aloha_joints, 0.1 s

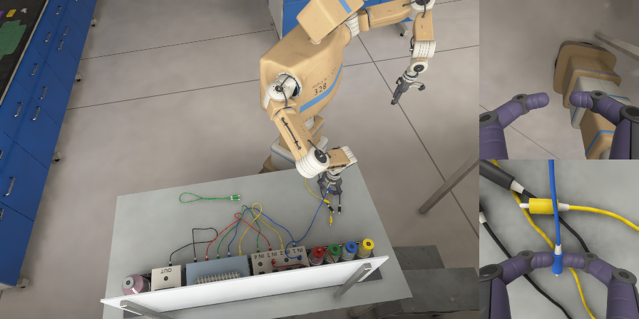R joints 78 32 -116 102 -62 -19 -25, 320 -258 5, 0 -5 -100, -100 -6 0, 7, tips 0 -13 129, 0 10 130. L joints 113 39 -126 111 -65 16 -98, 337 295 171, -13 -3 -99, 24 -97 0, 21, tips 0 19 130, 0 -19 131. Torso joints 570. Base. Camera 511 -970 1312, -41 38 -83, 77 64 -9
[1.966, 0.685, -2.206, 1.936, -1.129, 0.276, -1.714, 0.17, 0.000, 0.019, 0.130, 0.000, -0.019, 0.131, 1.353, 0.554, -2.027, 1.773, -1.078, -0.323, -0.436, 0.06, 0.000, -0.013, 0.129, 0.000, 0.010, 0.130, 0.570, 0.000, 0.000, 0.000]

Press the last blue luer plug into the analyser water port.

[1.967, 0.685, -2.206, 1.936, -1.129, 0.276, -1.714, 0.17, 0.000, 0.020, 0.130, 0.000, -0.019, 0.131, 1.353, 0.554, -2.027, 1.773, -1.078, -0.323, -0.436, 0.00, 0.000, 0.005, 0.116, 0.000, -0.016, 0.107, 0.570, 0.000, 0.000, 0.000]
